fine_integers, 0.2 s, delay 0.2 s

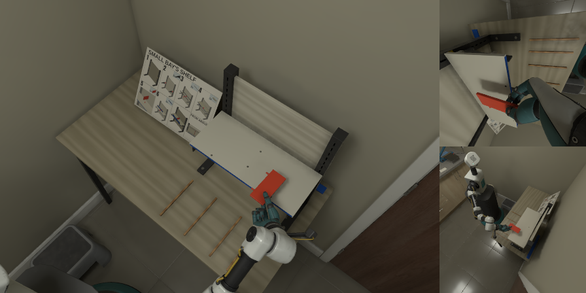R 631 -497 319, 84 55 -2, 0 -3 -100, 2, tips 16 37 125, 24 55 125, 7 54 125, -10 42 56, -22 42 51. Base. Camera 137 -535 1410, 48 20 -86, 40 -91 2
63055,-49704,31901,-14536,7657,-7832,222,1568,3736,12466,2414,5498,12513,693,5417,12532,-1032,4241,5613,-2180,4173,5071,0,0,0

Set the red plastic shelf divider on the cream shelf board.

65997,-47850,33350,-17751,7052,-8764,0,1627,5127,11975,2266,4861,12267,600,4659,12170,-1056,4262,5600,-2106,4097,5107,-1,-4,1
